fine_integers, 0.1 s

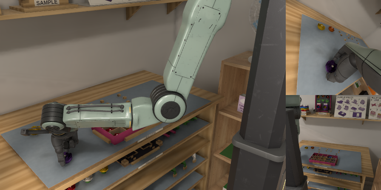R 501 253 891, 0 0 -100, 70 -72 0, 35, tips 20 19 149, 20 93 150, 8 53 90, -13 49 80. Base. Camera -256 697 1506, 59 -70 -41, -77 -64 0
50084,25293,89055,29108,11782,42,3479,1976,1875,14890,1967,9274,14968,770,5253,8965,-1338,4864,8008,0,0,0

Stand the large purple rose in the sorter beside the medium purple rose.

50089,25296,89052,29107,11783,42,3291,1965,1989,14887,1968,9029,15019,770,5255,8999,-1337,4818,7985,15,0,1
